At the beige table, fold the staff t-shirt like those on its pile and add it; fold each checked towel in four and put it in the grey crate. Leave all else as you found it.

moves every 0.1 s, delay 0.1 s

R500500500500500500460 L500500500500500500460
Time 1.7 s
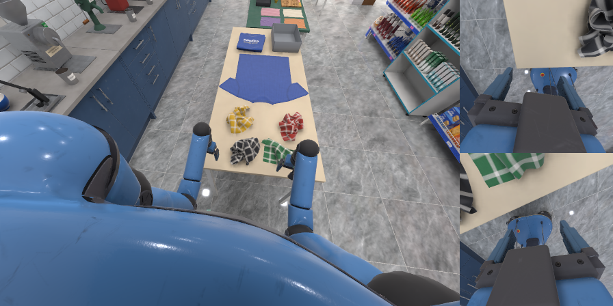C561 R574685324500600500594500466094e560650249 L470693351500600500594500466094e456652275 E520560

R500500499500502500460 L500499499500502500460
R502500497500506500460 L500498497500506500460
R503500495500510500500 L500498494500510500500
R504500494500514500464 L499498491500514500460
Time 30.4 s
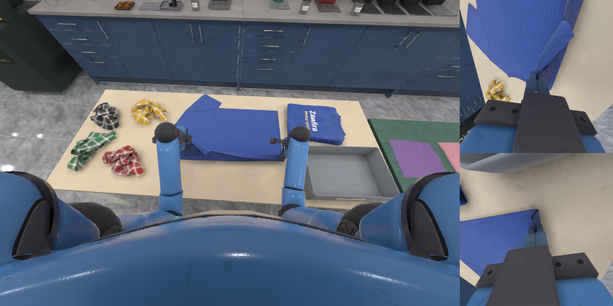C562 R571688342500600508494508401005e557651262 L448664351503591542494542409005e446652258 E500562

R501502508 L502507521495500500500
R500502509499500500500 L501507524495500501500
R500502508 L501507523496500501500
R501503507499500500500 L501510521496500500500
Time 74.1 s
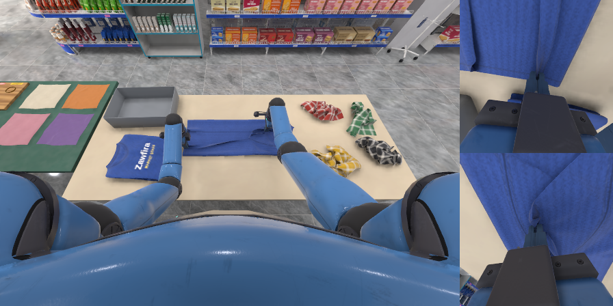C562 R558700395500600509500509400004e556623311 L435700364499600500501500400005e443643284 E500562

R500499501
hold
hold
hold
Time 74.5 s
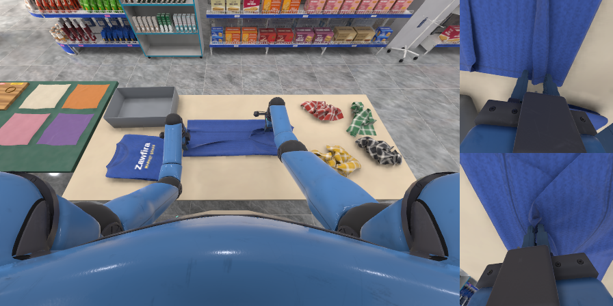C562 R558700395500600508500508400015e556622312 L435700364499600500501500400040e443643284 E500562

hold
hold
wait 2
R500499501 L500499501
hold
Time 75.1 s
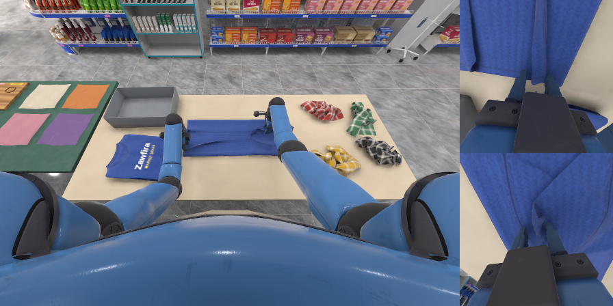C562 R558700395500600508500508400040e556622312 L435700364499600500501500400040e443643284 E500562

hold
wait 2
R500499500
R500499501501500500500 L500500501
R500499503502500500500 L500499504
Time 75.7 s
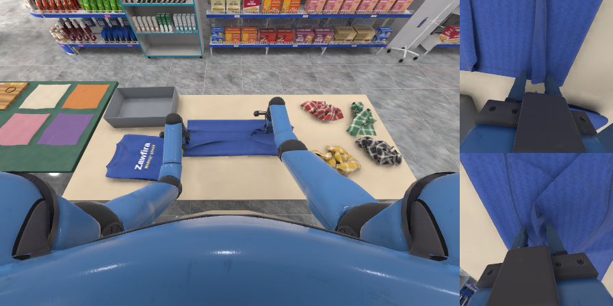C562 R558699395500600508500508400040e556622313 L435700364499600500501500400040e443643285 E500562

R500499506504500500500 L500498507
R500498510506500500500 L500498511
R500498512507500500500 L500499514
R500498514508500500500 L500499515
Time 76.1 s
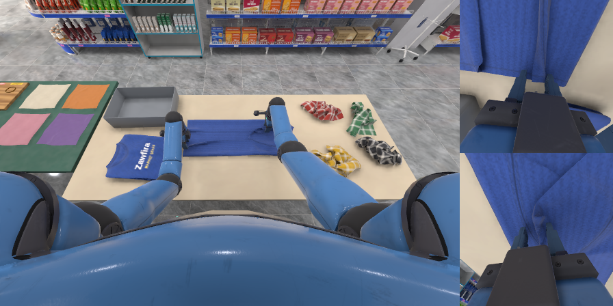C562 R558699398500599514500514401040e556623312 L435700368499600500501500400040e442642288 E500562

R500498514508500500500 L500499514
R500498514507500500500 L500498515
R500498514507500500500 L500499515
R500498515508500500500 L500500514
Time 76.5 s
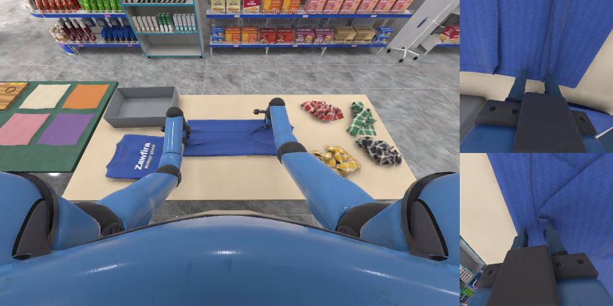C562 R558698404500597525500525403040e556623312 L435699374499600500501500400040e442637295 E500562

R500498514508500500500 L500499514
R500498511506500500500 L500499511
R500499507504500500500 L500499508
R500499504
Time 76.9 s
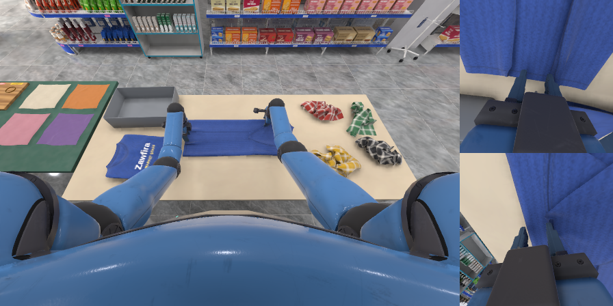C562 R558697410500594535500535406040e556623312 L435699380499600500501500400040e442633301 E500562

R500499501501500500500
hold
hold
hold
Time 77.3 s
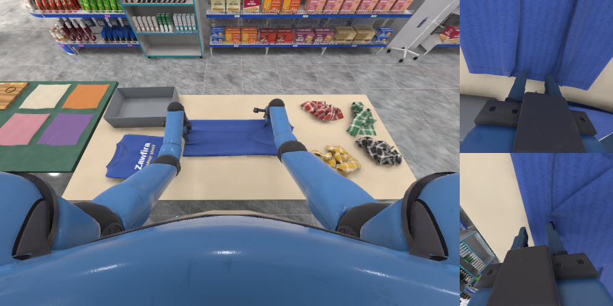C562 R558697411500593537500537407040e556623312 L435699381499600500501500400040e442632302 E500562

R500491498500500500510 L501491499500500500510
R500481496 L503482498
R500476494499498500500 L508475495500499500500
R500475492499496499500 L515474492500497500500
